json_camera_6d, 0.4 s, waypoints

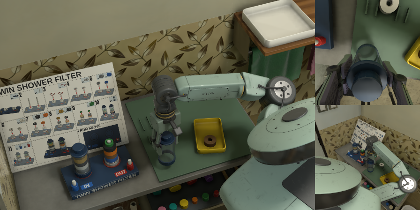R 29 127 1740, 4 70 71, 86 -38 33, 56. Base. Camera 1443, -3 -70 -71
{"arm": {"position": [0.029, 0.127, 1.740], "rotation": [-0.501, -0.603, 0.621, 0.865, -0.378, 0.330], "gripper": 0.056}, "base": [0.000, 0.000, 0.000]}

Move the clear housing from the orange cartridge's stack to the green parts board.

{"arm": {"position": [0.032, 0.129, 1.742], "rotation": [-0.485, -0.610, 0.627, 0.874, -0.368, 0.319], "gripper": 0.047}, "base": [0.000, 0.000, 0.000]}
